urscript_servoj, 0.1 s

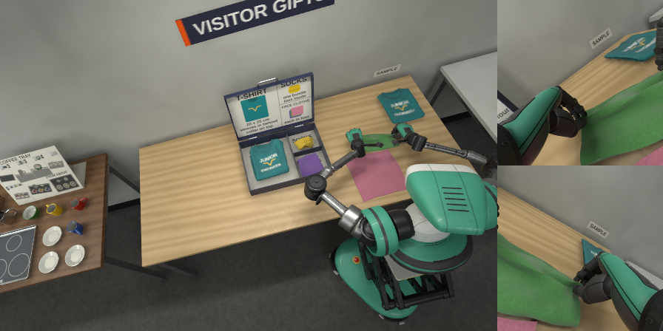R joints 66 56 -65 117 20 -70 78, 597 -185 835, 31 6 -95, 93 -20 30, 2, tips 14 37 124, 20 55 127, 3 54 126, -13 52 122, -28 53 110. L joints 99 36 -100 101 32 -49 81, 632 16 837, 27 -19 -95, -93 19 -30, 0, tips 14 -41 123, 21 -55 127, 4 -55 124, -13 -53 122, -29 -54 110. Torso joints 167. Base. Camera -147 583 2270, 48 4 -87, -21 -96 -16
servoj([1.1604, 0.9721, -1.1278, 2.0488, 0.3446, -1.2181, 1.3587]) # right
rq_move(249) # right
set_thumb([0.014, 0.037, 0.124]) # right
set_index([0.020, 0.055, 0.127]) # right
set_middle([0.003, 0.054, 0.126]) # right
set_ring([-0.013, 0.052, 0.122]) # right
set_little([-0.028, 0.053, 0.110]) # right
servoj([1.7327, 0.6222, -1.7417, 1.7567, 0.5594, -0.8501, 1.4140]) # left
rq_move(255) # left
set_thumb([0.014, -0.041, 0.123]) # left
set_index([0.021, -0.055, 0.127]) # left
set_middle([0.004, -0.055, 0.124]) # left
set_ring([-0.013, -0.053, 0.122]) # left
set_little([-0.029, -0.054, 0.110]) # left
set_torso([0.167])
set_base([0.000, 0.000, 0.0000])

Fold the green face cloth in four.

servoj([1.1712, 0.9647, -1.1229, 2.0352, 0.3718, -1.2229, 1.3406]) # right
rq_move(182) # right
set_thumb([0.015, 0.024, 0.124]) # right
set_index([0.021, 0.069, 0.125]) # right
set_middle([0.004, 0.068, 0.125]) # right
set_ring([-0.012, 0.066, 0.122]) # right
set_little([-0.028, 0.070, 0.109]) # right
servoj([1.7433, 0.6154, -1.7408, 1.7371, 0.6019, -0.8442, 1.3867]) # left
rq_move(182) # left
set_thumb([0.015, -0.024, 0.124]) # left
set_index([0.021, -0.070, 0.127]) # left
set_middle([0.004, -0.069, 0.125]) # left
set_ring([-0.013, -0.065, 0.122]) # left
set_little([-0.028, -0.071, 0.109]) # left
set_base([0.000, 0.000, -0.0003])
